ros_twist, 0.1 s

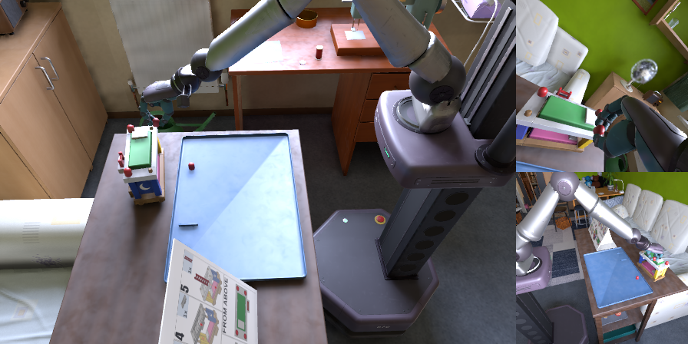R 742 -71 183, 23 0 -97, 96 -16 22, 12, tips 15 33 124, 24 60 125, 6 58 125, -10 42 58, -22 41 52. Base. Camera 478 681 872, -1 -63 -77, -100 2 -1

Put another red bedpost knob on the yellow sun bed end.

twist: {linear: {x: 0.037, y: -0.037, z: -0.123}, angular: {x: 0.06, y: 0.29, z: 0.09}}
gripper: {position: 0.000}
thumb: {thumb_x: 0.000, thumb_y: 0.000, thumb_z: 0.000}
index: {index_x: 0.000, index_y: 0.000, index_z: 0.000}
middle: {middle_x: 0.000, middle_y: 0.000, middle_z: 0.000}
ring: {ring_x: 0.000, ring_y: 0.000, ring_z: 0.000}
little: {little_x: 0.000, little_y: 0.000, little_z: 0.000}
cmd_vel: {linear: {x: 0.000, y: 0.000}, angular: {z: 0.00}}
